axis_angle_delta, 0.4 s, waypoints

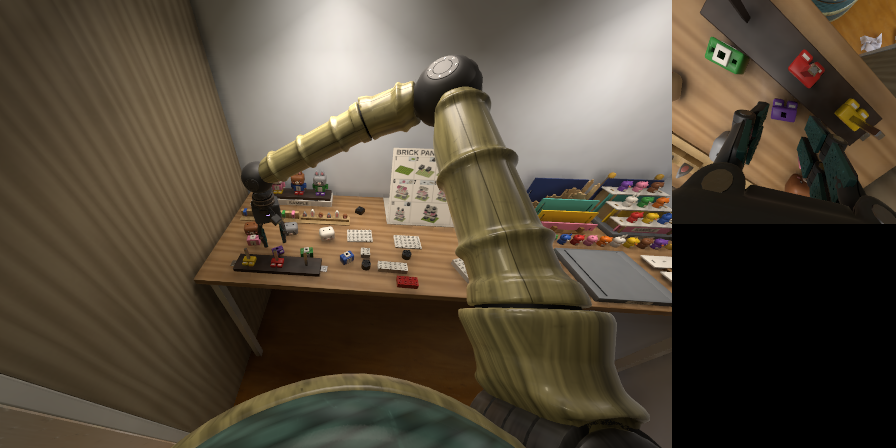R 721 27 832, -1 -1 -100, -6 100 -1, 49. Base. Head -16 41. Camera 132 -24 1376, 72 -21 -66, -28 -96 0

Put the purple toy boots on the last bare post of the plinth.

position: 1.3 0.2 -1.9; rotation: -0.01 -0.05 1.00 6.8
base: 0.0 0.0 0.0
head: 0.2 0.0
